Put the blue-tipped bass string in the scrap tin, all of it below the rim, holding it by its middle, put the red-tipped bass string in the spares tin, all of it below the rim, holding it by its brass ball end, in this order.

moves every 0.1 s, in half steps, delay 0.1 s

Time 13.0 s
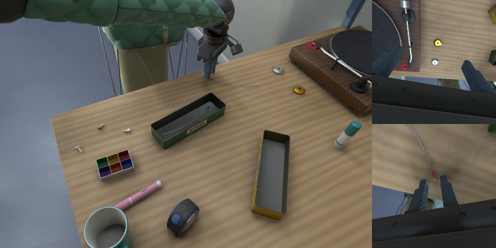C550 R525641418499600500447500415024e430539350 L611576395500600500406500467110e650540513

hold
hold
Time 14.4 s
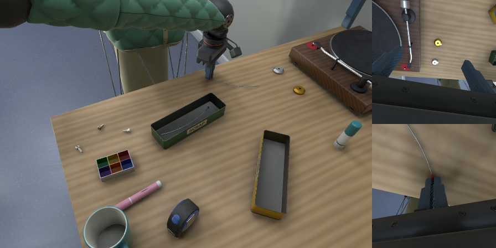C550 R525640418500600500446500416004e430539350 L611576395500600500406500467110e650540513

R499412493500496500500
R507406470500486500500
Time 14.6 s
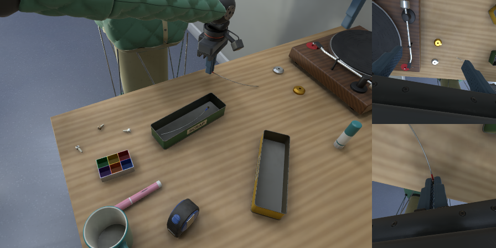C550 R525630418500600500447500415004e427533352 L611576395500600500406500467110e650540513

R513422444500476500500
R518452420500468500500
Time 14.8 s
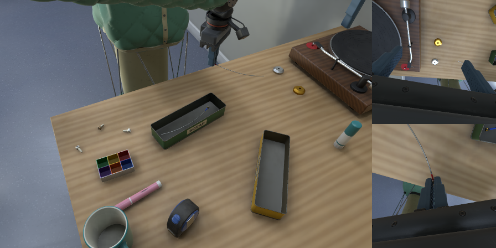C550 R527621413500600500454500411004e422531352 L611576395500600500406500467110e650540513

R522482406500464500500e475532484
R523498405500462500500e484538483
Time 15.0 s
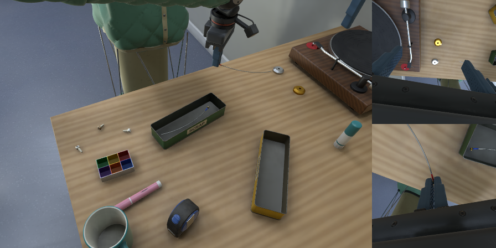C550 R528619405500600500462500407004e420532351 L611576395500600500406500467110e650540513

R523500405498462499500e485536484
R521498404498462499500e487536485
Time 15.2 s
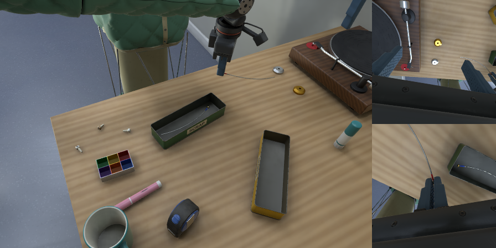C550 R532619393500600500479500402004e416537349 L612576395500600500406500467110e650540513

R521500404498460499500
R522498406498460499500
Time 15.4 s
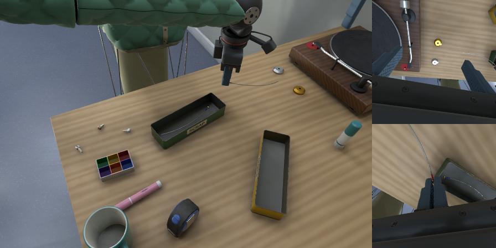C550 R533619385499600500489500401004e416539349 L611576395500600500406500467110e650540513

R523500405498462499500
R524498403500462500500
